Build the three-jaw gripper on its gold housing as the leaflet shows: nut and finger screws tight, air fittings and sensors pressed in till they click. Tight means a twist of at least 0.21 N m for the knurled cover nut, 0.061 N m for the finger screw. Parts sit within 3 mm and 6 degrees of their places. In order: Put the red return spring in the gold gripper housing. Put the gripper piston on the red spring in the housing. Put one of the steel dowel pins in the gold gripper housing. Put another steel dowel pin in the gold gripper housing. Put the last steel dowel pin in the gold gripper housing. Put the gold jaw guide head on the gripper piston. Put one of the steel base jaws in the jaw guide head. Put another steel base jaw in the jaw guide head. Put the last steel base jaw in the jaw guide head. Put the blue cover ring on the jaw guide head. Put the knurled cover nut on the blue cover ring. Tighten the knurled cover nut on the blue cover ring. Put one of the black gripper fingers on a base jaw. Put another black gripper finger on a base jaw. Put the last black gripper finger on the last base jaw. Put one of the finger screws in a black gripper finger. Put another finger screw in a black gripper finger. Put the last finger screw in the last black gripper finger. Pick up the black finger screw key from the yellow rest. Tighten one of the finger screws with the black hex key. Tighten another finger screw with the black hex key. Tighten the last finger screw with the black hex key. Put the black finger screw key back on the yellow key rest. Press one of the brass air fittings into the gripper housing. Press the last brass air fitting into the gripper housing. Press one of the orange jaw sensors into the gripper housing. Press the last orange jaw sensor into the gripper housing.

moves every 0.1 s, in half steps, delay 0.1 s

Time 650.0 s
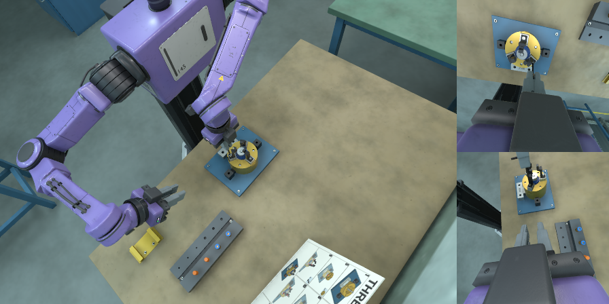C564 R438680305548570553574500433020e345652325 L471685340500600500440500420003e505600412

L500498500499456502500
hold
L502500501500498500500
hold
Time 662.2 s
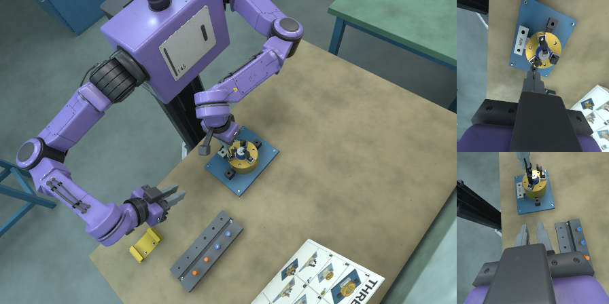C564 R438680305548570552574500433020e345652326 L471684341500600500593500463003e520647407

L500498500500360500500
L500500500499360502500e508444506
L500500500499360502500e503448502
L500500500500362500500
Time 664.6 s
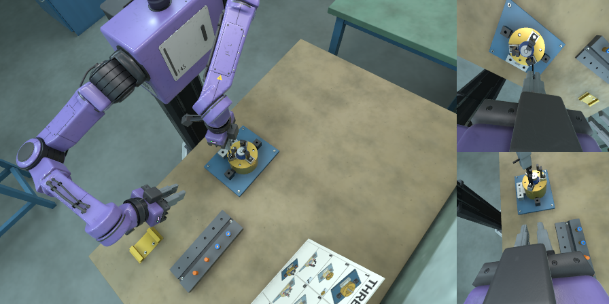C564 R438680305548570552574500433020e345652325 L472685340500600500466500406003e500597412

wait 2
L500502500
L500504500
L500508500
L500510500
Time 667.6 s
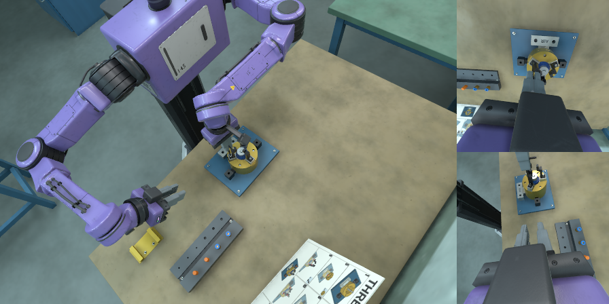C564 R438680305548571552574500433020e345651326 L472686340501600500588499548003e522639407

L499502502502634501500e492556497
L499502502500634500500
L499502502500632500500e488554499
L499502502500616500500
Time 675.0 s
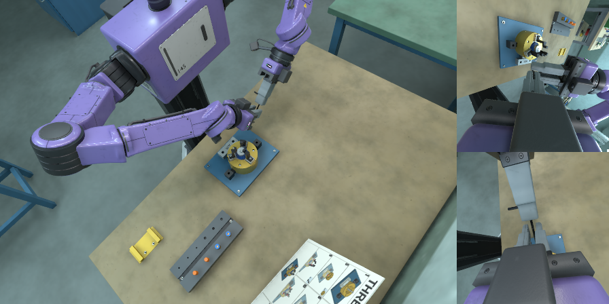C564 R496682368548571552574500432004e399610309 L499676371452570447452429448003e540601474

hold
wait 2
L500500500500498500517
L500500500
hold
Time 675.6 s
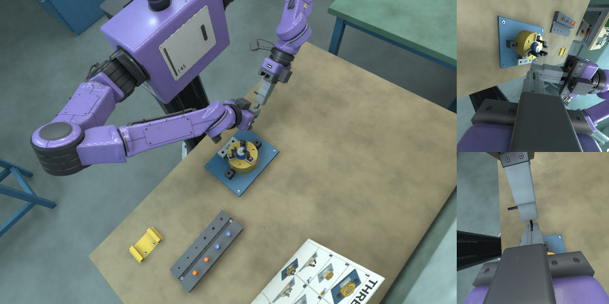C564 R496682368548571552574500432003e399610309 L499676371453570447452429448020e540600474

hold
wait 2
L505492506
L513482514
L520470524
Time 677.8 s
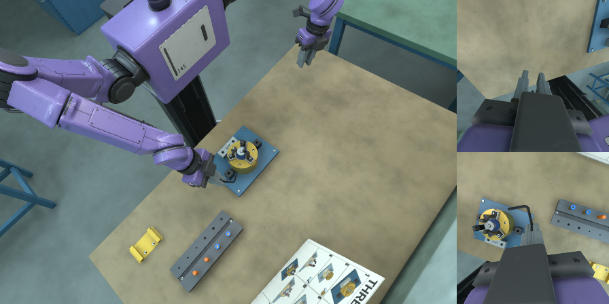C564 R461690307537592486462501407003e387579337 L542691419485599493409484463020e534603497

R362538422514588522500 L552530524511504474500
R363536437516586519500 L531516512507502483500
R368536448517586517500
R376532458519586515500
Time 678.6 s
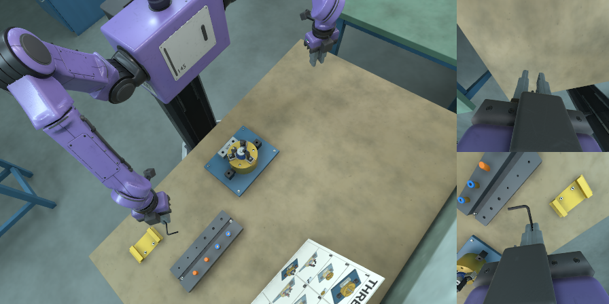C564 R418703288502599488401500488003e394579335 L551696423500600500406500465020e534601495

R420526472516584499500e482526466
R428526467512584496500e483528464
R435530465509580497500e490530462
R448546466506568499500
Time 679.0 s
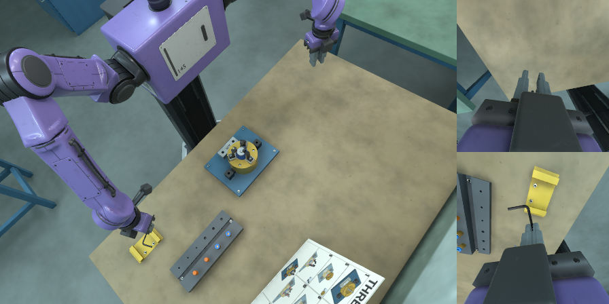C564 R404707282499600498408500540003e391584329 L551696423500600500406500465020e534601495

R460560470503552499500 L500500500
R476560481500530500500
R490548490498514499500
R498528499
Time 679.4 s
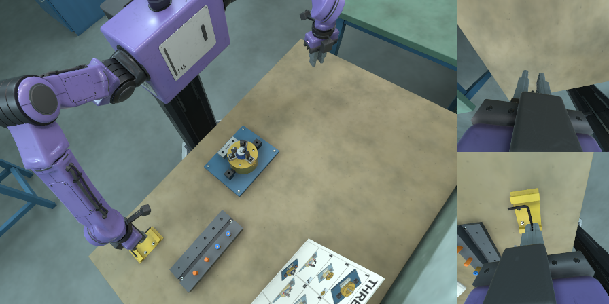C564 R397717277500600501424499565003e391592321 L551696423500600500406500465020e534601495

hold
hold
hold
hold
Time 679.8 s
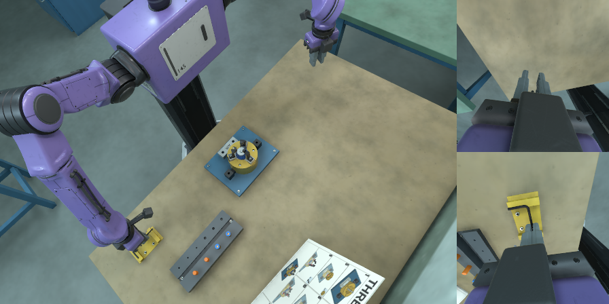C564 R397720278500600500425500566003e391593320 L551696423500600500406500465020e534601494

hold
hold
R498502499
R498506499
R498512499
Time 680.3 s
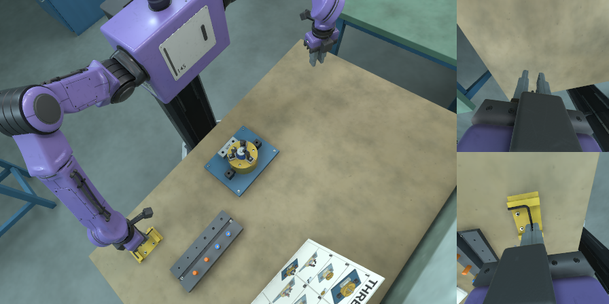C564 R397720277500600500425500566003e391593320 L551696423500600500406500465020e534601494

R498514499
R497514501
R499514502
R500510500
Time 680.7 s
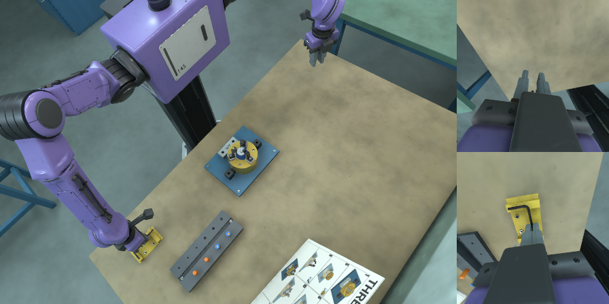C564 R396723277500600500425500566003e391595319 L551696423500600500406500465020e534601494

R500506500
R500500500
hold
hold
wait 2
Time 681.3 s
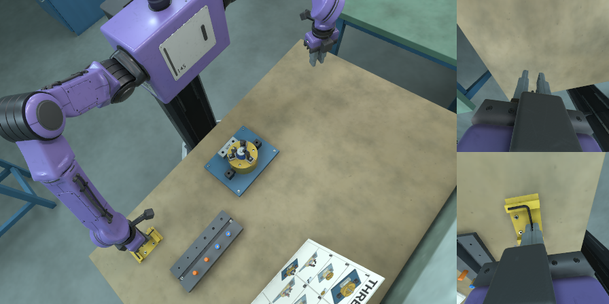C564 R396723277500600500425500566003e391595318 L551696423500600500406500465020e534601494

hold
R500500500500500500521
hold
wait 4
R500484500500500500508
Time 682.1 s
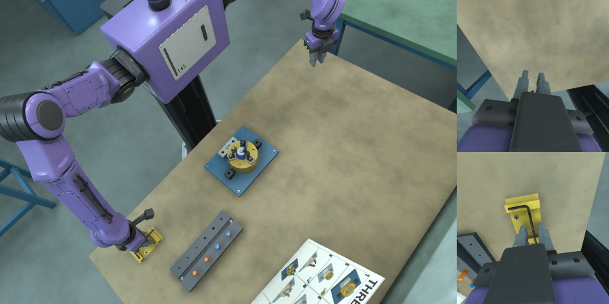C564 R396723277500600500425500566024e391595318 L551696423500600500406500465020e534601494

R503468499500498500500
R517446500500492500500
R538436502500484500500
R571446503500472500500
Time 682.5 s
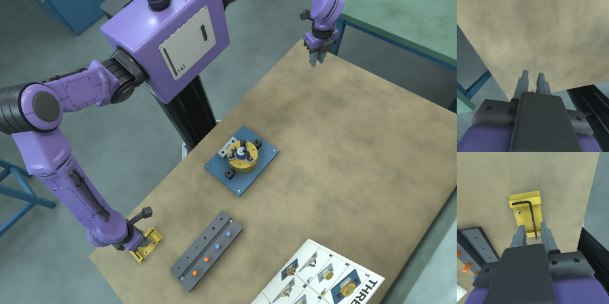C564 R399715277500600500422500563032e392590323 L551696423500600500406500465020e534601494

R600466503502460501500
R617486503502452501500
R621492501500450500500
R623492502500450500500
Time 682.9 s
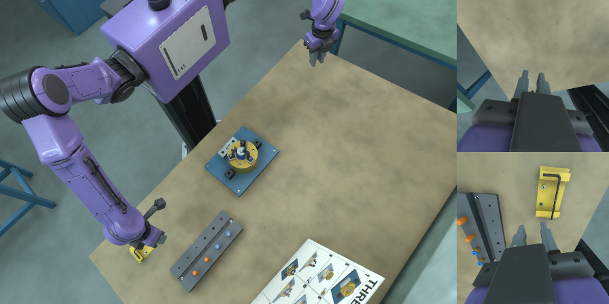C564 R415711278499600500410499543032e398588324 L551696423500600500406500465020e534601494

R623490502500450500500
R621490504500450500500
R621492504501450498500e538520490
R623492502501450498500
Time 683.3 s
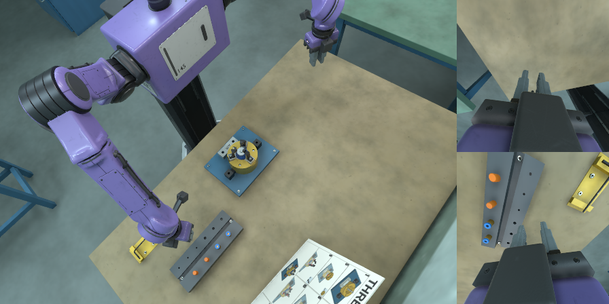C564 R440709278499600500400499509032e410591324 L551696423500600500406500465020e534601494

R621492501501450498500
R618496501499452497500
R610506503499456497500
R583526504498466499500
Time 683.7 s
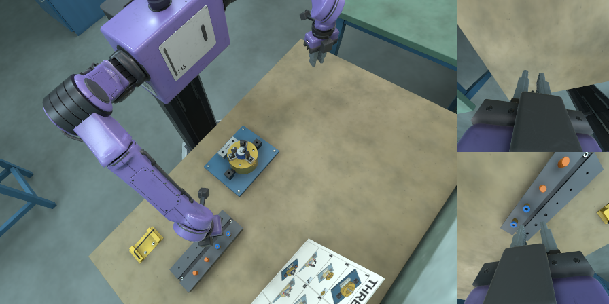C564 R461709279499600500402499479032e418596322 L551696423500600500406500465020e534601495

R550544501500478500500
R522550500
R506542499
R501526498
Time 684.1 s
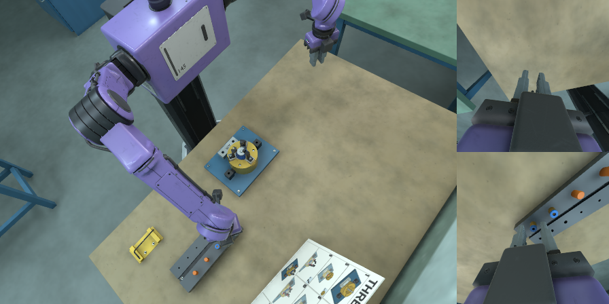C564 R468716279499600500405499470032e424603319 L551696423500600500406500465020e534601495

hold
hold
hold
hold
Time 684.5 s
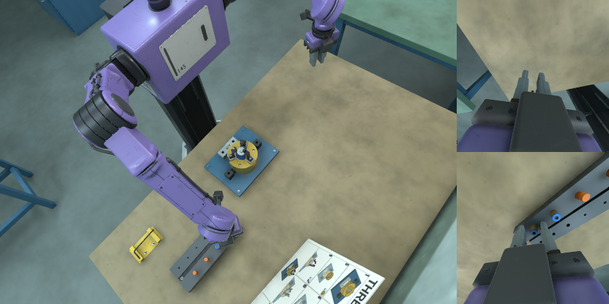C564 R468718279499600500405499470032e425604319 L551696423500600500406500465020e534601495

hold
hold
R498498499
R497498498
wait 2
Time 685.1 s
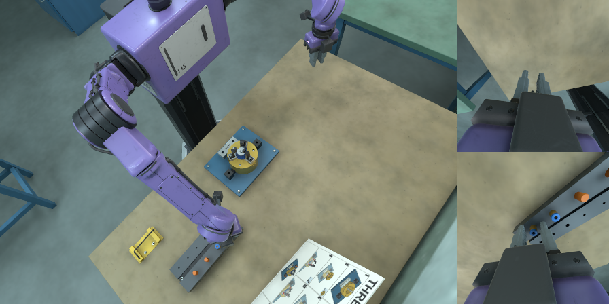C564 R468718278499600500405499470032e424603319 L551696423500600500406500465020e534601495

hold
hold
R500498500500500500468
hold
hold
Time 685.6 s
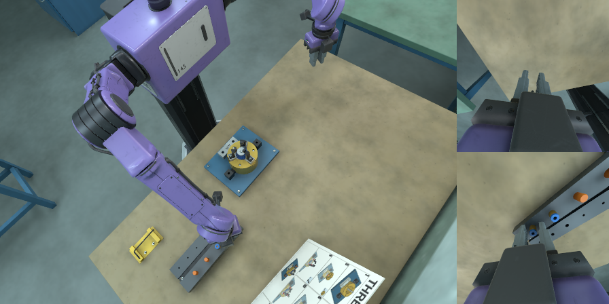C564 R468717278499600500405499470014e424603319 L551696423500600500406500465020e534601495

hold
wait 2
R500492500
R499482502
R499462509500496500500
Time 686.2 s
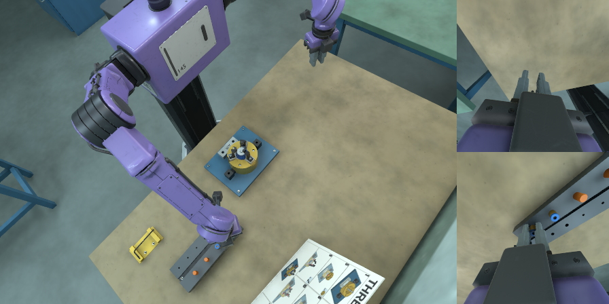C564 R468716278499600500405499470014e424603319 L551696423500600500406500465020e534601495

R497444518500494500500
R496432541500486500500
R495430564500480500500e465438537
R494436590500472500500
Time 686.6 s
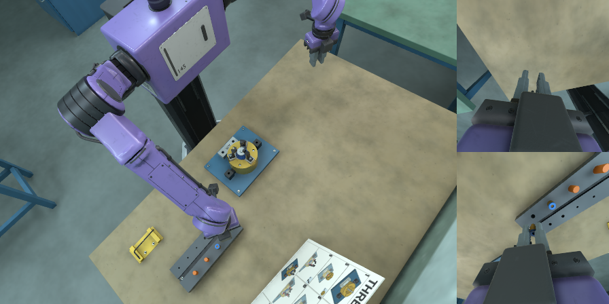C564 R467705284500600499407500463014e420594324 L551696423500600500406500465020e534601494

R492444606500468500500
R493452616502464501500
R492454621502462501500
R492454621502462501500
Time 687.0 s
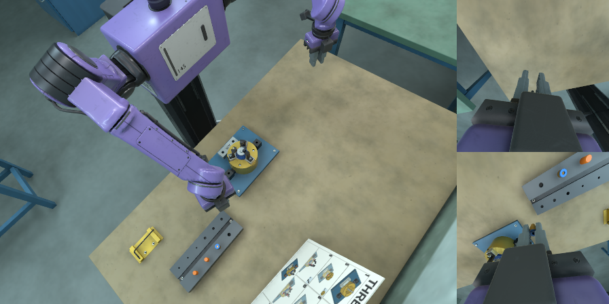C564 R466696304500600499417500444014e414582334 L551696423500600500406500465020e534601494

R492454621502462501500
R490456620502462501500
R490456620502462501500e454468549
R490456620502462501500e452472545
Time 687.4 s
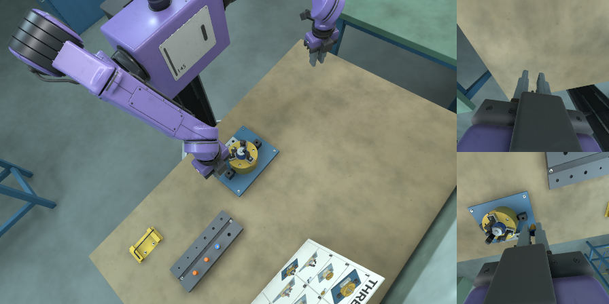C564 R464688325500600499432499427014e407575345 L551696423500600500406500465020e534601494

R491460618503464499500e456478540
R493476609503466499500e471486528
R494500593502470501500e490494515
R496530565502478501500e519502501
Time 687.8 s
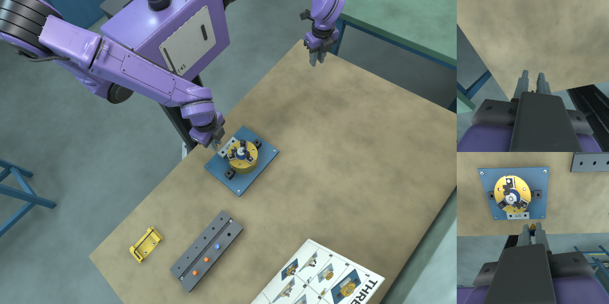C564 R463683345500600499449499414014e401571351 L551696423500600500406500465020e534601494

R499554540e543506493
R501570520503494499500
R502578508
R501578503
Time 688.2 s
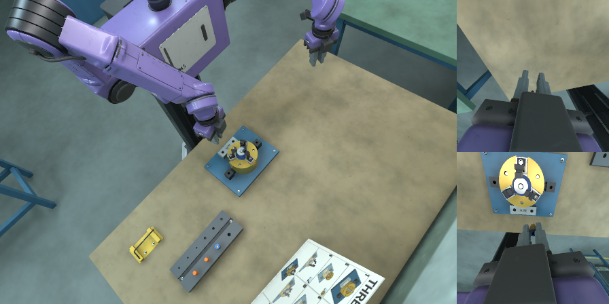C564 R462694350500600500454500411014e411573350 L551696423500600500406500465020e534601494

R500578500
R500570500
R500562500
R500546500
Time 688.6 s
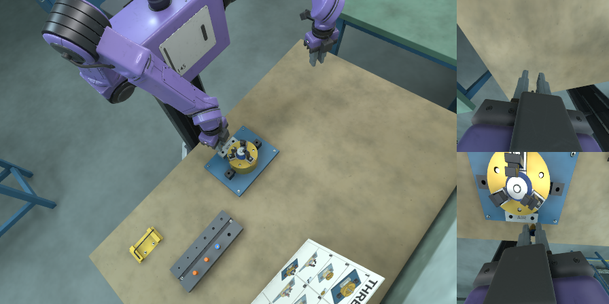C564 R463707350500600500454500411014e424578349 L551696423500600500406500465020e534601495

R500532500
hold
hold
hold
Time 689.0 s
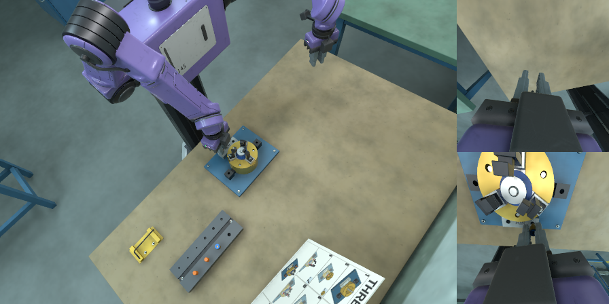C564 R463712350500600500454500411014e429580350 L551696423500600500406500465020e534601494

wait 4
R500500500
R503502499
hold
R503504499
R503506499
R500508500
